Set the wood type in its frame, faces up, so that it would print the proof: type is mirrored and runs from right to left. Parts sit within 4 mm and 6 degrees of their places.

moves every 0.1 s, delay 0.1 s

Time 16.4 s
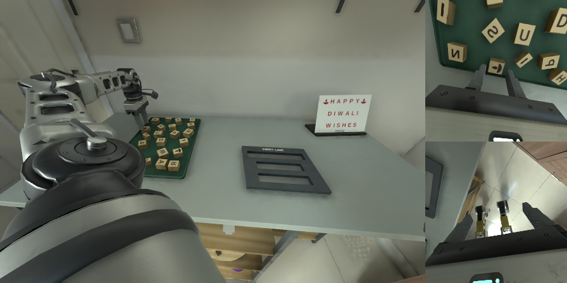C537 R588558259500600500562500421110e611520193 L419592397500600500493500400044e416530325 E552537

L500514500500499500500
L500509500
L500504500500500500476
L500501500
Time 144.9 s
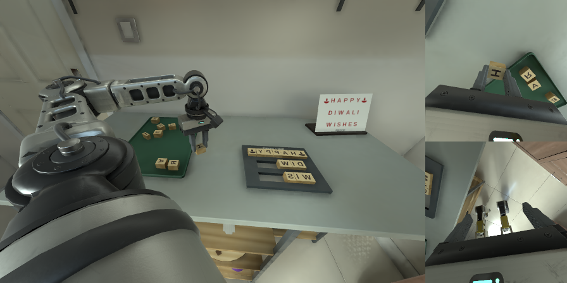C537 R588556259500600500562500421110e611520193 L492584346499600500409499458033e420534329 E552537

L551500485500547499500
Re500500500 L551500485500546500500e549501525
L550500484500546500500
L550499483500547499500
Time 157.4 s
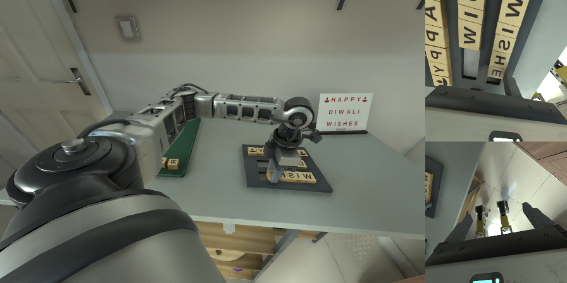C537 R588555259500600500562500421110e611519193 L549593324500600500492500400041e481542346 E552537

hold
hold
L500498500
L500496500
L499489501
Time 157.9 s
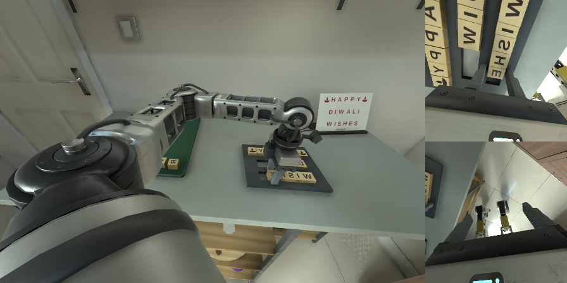C537 R588555259500600500562500421110e611519193 L549593324500600500492500400044e481542346 E552537

L498479502500499500500
L492478506500498500500
L481487513500495501500
L469495521500493500500
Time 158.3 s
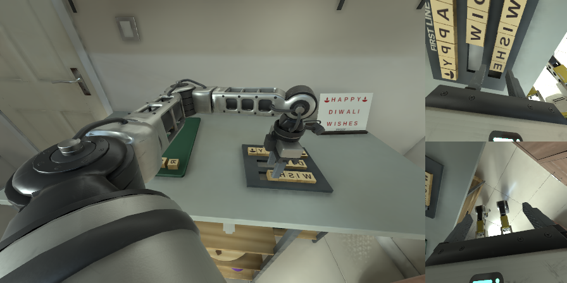C537 R588556259500600500562500421110e611519193 L547586325500600500493500400044e479539347 E552537

L458499529500490500500
L452500534500489500500
L449500535500488500500
L449500535500488500500
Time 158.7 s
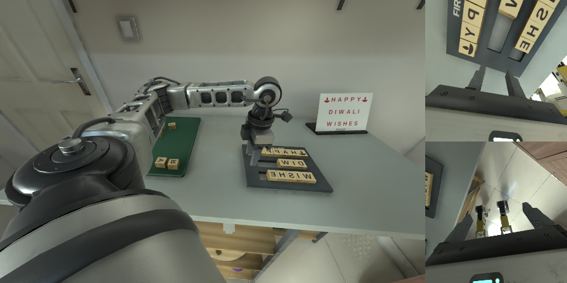C537 R588555259500600500562500421110e611519193 L528585339500600500509500400044e453538346 E552537

L449500536500488501500e450492485
L449500536500488501500
L449500536500488500500
L449500536500488500500
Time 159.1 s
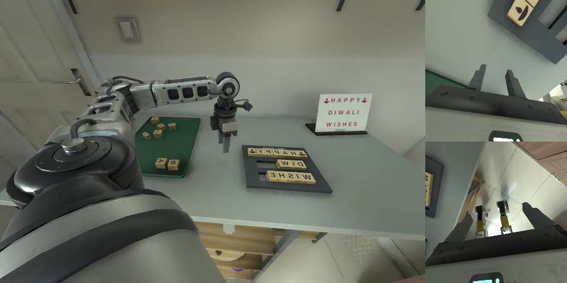C537 R588556259500600500562500421110e611520193 L505586354500600500528500404044e433536338 E552537

L449500536500488500500
L449500536500488501500
L448500536501488501500
L449500536501488500500
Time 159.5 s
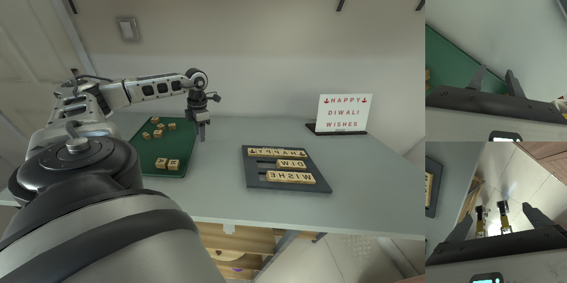C537 R588556259500600500562500421110e611520193 L483585370500600499545500411044e421534330 E552537

L449500535500488500500
L449500535500488500500
L449500536501488501500e496501497
L450501535501488501500e501504502
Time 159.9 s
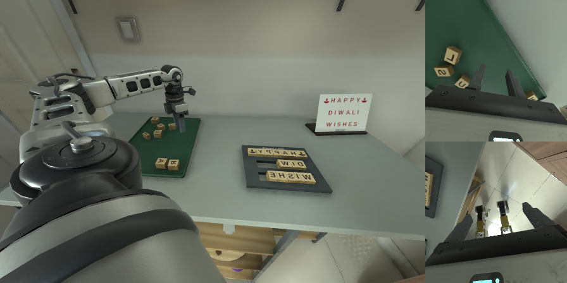C537 R588556259500600500562500421110e611520193 L460585385500600500560499420044e418533327 E552537

L452502534500489500500
L458504530500490500500
L468506523501492501500
L481506515501495501500
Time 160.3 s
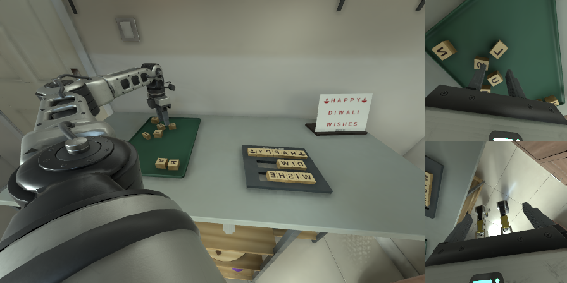C537 R588556259500600500562500421110e611520193 L442586398501600499571499430044e420534329 E552537

L491504507
L498503503
hold
hold
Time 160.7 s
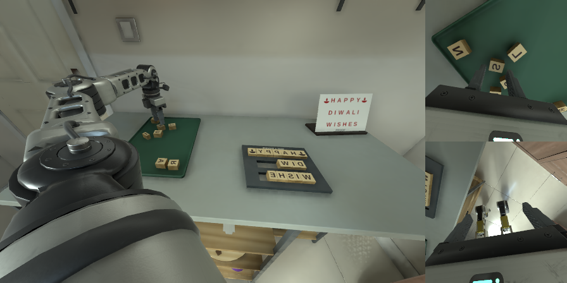C537 R588556259500600500562500421110e611520193 L436588402500600500575500433044e422534331 E552537

hold
L500506499
L500511499
L500514500
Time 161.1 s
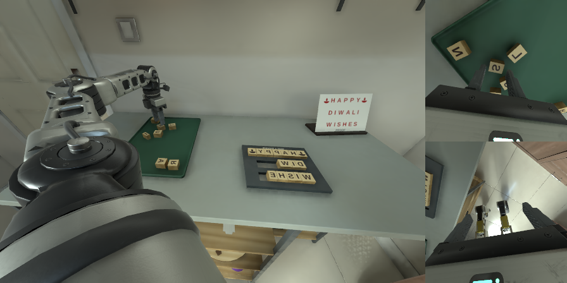C537 R588556259500600500562500421110e611520193 L437590401500600500574500433044e422534331 E552537

L500514500
L500509500
L500503500500500500476
hold
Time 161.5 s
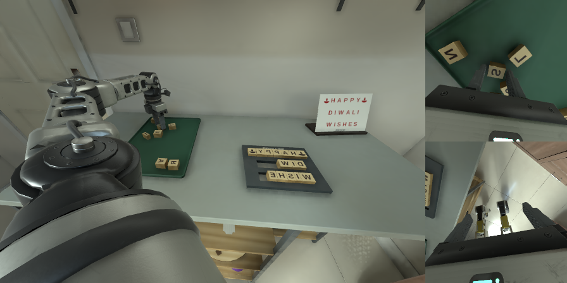C537 R588556259500600500562500421110e611520193 L437595401500600500574500433041e422534331 E552537

hold
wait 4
L500497500
L500492500
L500482500
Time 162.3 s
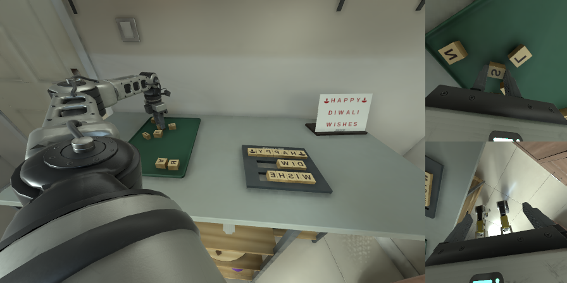C537 R588556259500600500562500421110e611520193 L437594402500600500574500433033e422534331 E552537

L501474499
L504476497500504500500
L509485493500510500500
L519493486499521500500
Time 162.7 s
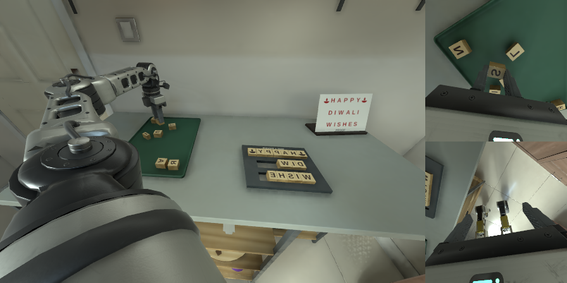C537 R588556259500600500562500421110e611520193 L438584401500600501571500430033e421533330 E552537

L528498480499531500500
L536500474500539500500
L541500470500545500500
L542500469499547500500e495501496
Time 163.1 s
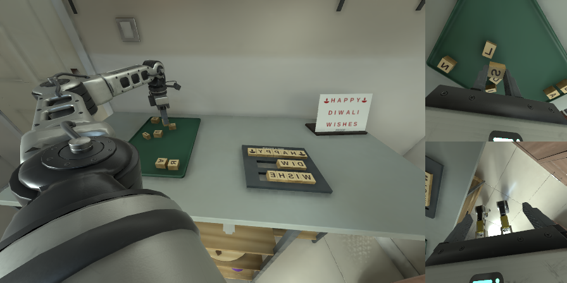C537 R588556259500600500562500421110e611520193 L449583393500600500537501407033e418533327 E552537

L542500469499547499500e499504500
L543500469499546499500
L543500468499546500500
L543500469500547500500
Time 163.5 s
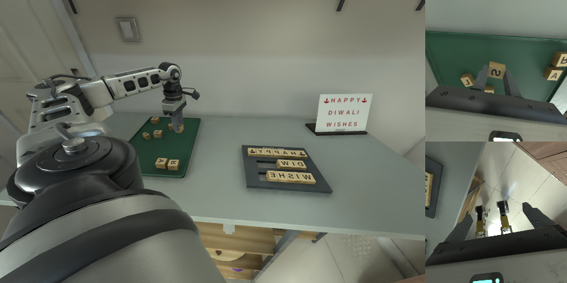C537 R588556259500600500562500421110e611520193 L467583379500600500468500405033e418533327 E552537

L542501469500547500500
L542500469499547500500
L542500469499547500500
L542500469499547500500
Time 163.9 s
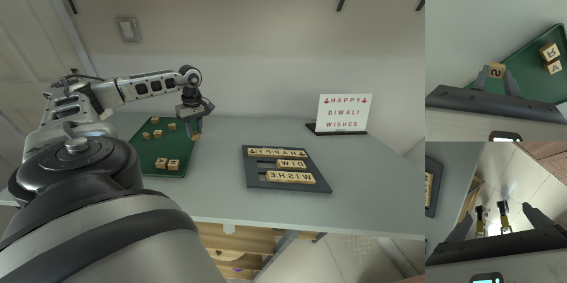C537 R588556259500600500562500421110e611520193 L488583364500600500409500458033e425534333 E552537

L542500469500546500500
L542500469500546500500
L542500469499547500500e533503518
L543500469499547500500e537501518
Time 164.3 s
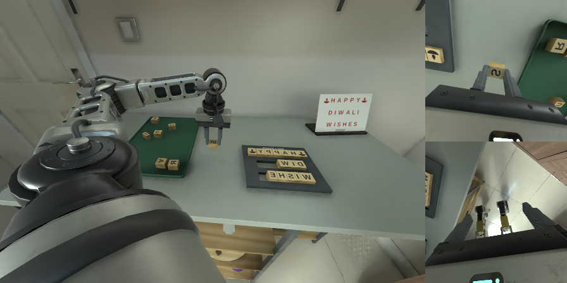C537 R588556259500600500562500421110e611520193 L504583352499600501402499518033e434536339 E552537

L543500469500547499500
L542500469500547499500
L542500469500546500500
L541502470500545500500
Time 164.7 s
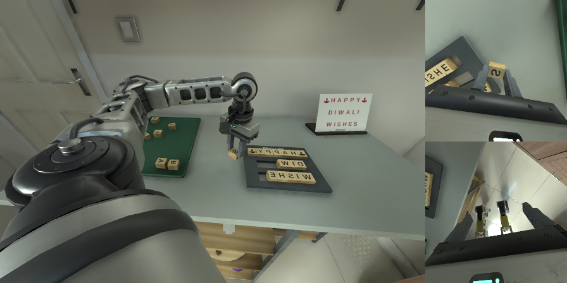C537 R588556259500600500562500421110e611520193 L525583337500600500445500584033e457538347 E552537

L538504472500542500500
L530506478499534500500
L522507484499525500500
L512506491500514499500
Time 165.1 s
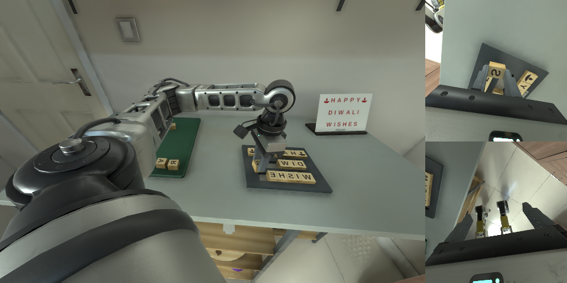C537 R588556259500600500562500421110e611520193 L539585326499600500495500600033e471539347 E552537

L505504497500505499500
L501502500500501500500
L500501500
hold
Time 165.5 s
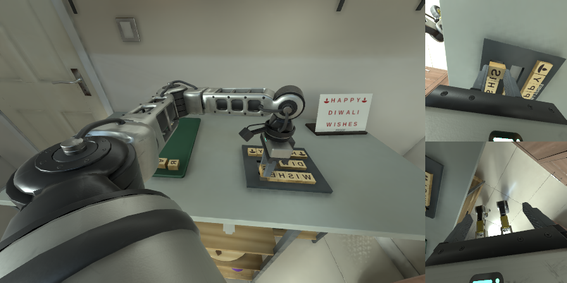C537 R588556259500600500562500421110e611520193 L542587324500600500508500600033e475541347 E552537

hold
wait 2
L500501500
L501503501500500499500
L502507500
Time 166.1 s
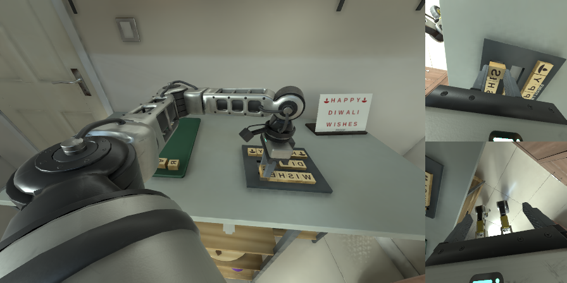C537 R588556259500600500562500421110e611520193 L542587324500600500508500600033e475541347 E552537

L502509500
L502510500
L501510500
L500508500
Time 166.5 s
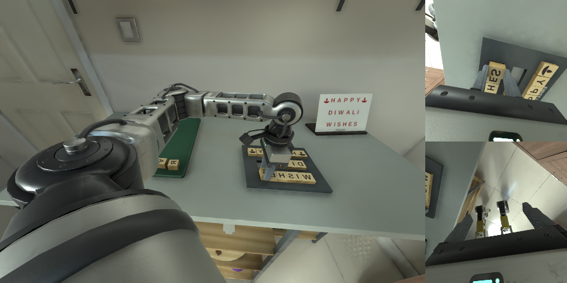C537 R588556259500600500562500421110e611520193 L543592324500600500508500600033e475543347 E552537

L500506500
L500504500
L500503500
hold
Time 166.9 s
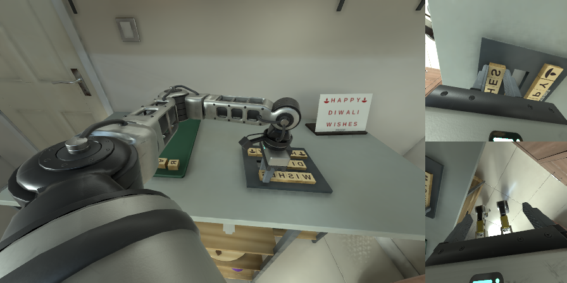C537 R588556259500600500562500421110e611520193 L543594324501600500508500600033e475543347 E552537

hold
L500501500500500500511
hold
hold
hold
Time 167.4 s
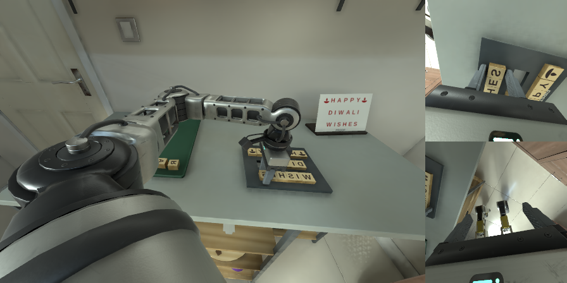C537 R588556259500600500562500421110e611520193 L543594324501600500508500600044e475543347 E552537

L500499500
L500496500
L499489500500499500500
L498480501500498500500
L493479504500492500496
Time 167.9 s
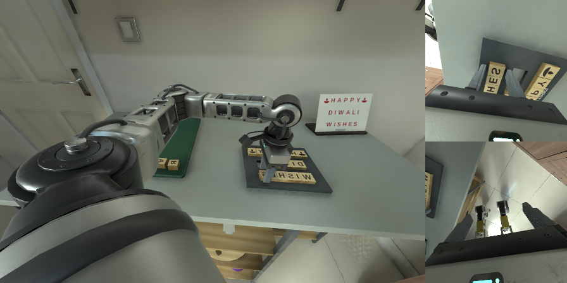C537 R588556259500600500562500421110e611520193 L543591324501600500507500600044e474543347 E552537

L484486508500483500500
L474494513500473500500
L465498516499464500500e459493499
L459500517499458500500
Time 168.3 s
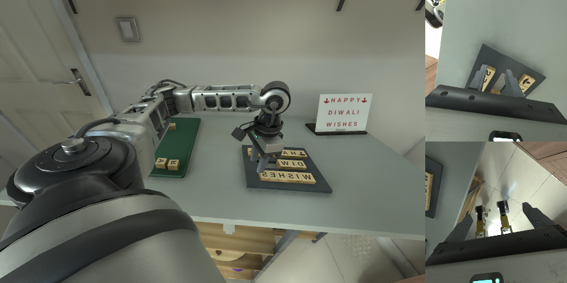C537 R588556259500600500562500421110e611520193 L532585329501600500468500595040e462539347 E552537

L457500517500455500500
L455500516500454501500
L455500514500454501500
L454500512500454500500
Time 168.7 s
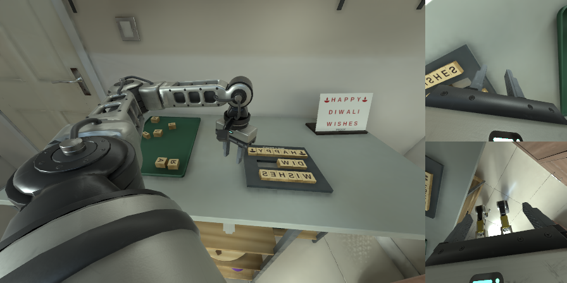C537 R588556259500600500562500421110e611519193 L515585336501600500420500560040e446537344 E552537

L454501510499454500500
L454500509499454500500
L455500507500455501500
L455500505500455501500
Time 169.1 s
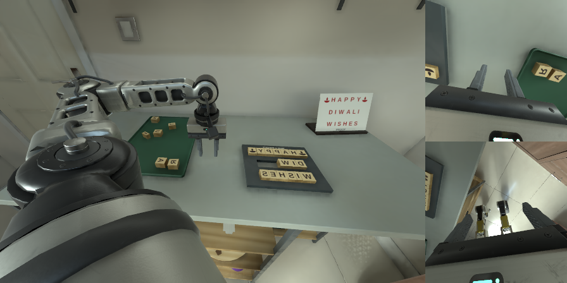C537 R588556259500600500562500421110e611519193 L495585340501600500400501495040e425534333 E552537

L455500504500454500500
L455500502500454500500
L455500501500454500500e472493460
L457501499499455501500e474495460
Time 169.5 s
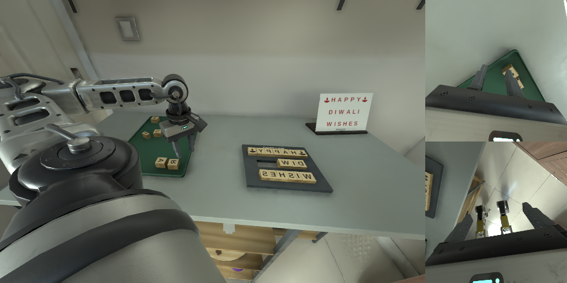C537 R588556259500600500562500421110e611520193 L473585341500600500433501426040e406530313 E552537

L459502498500457500500e479495460
L465504498500463501500e484495466
L473505498500471501500e490497475
L483506498500481500500
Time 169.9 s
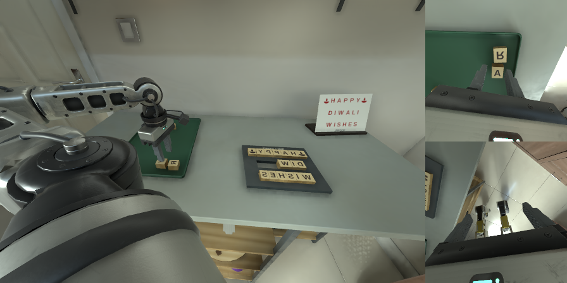C537 R588557259500600500562500421110e611520193 L458587340500600500483500402040e399529298 E552537

L492505499500491500500
hold
L500501500
L500500500500500500500
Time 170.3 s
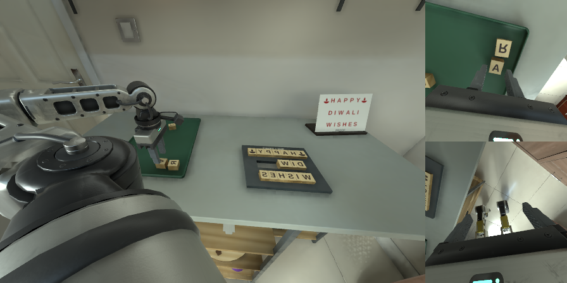C537 R588557259500600500562500421110e611520193 L456589340500600500491500400040e399528296 E552537

L500500500
hold
L500503500
L500509500
L500513500
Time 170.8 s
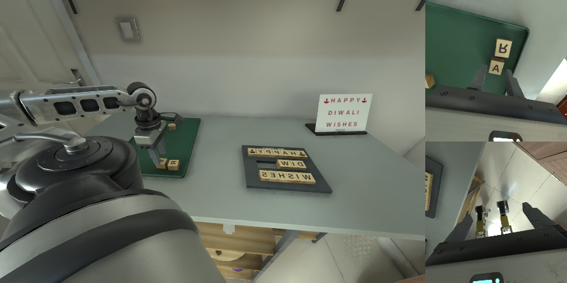C537 R588557259500600500562500421110e611520193 L455589340500600500491500400040e399528296 E552537

L500515500
L500512500
hold
L500501500
